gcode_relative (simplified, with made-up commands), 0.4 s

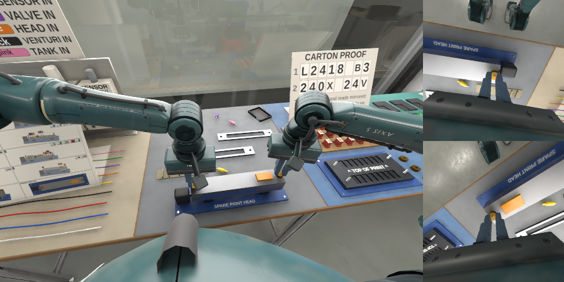R 357 -249 901, 0 0 -100, 32 95 0, 11. L 354 1 901, 0 0 -100, 6 100 0, 11. Base. Head -8 45. Camera 109 -12 1299, 70 -10 -71, -14 -99 0

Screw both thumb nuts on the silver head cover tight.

T1 G91 G1 X-0.4 Y0.2 Z0.6 A0.0 B0.0 C0.0 S10.9
T2 G91 G1 X0.8 Y-1.6 Z3.0 A-0.1 B-0.1 C-31.3 S10.7
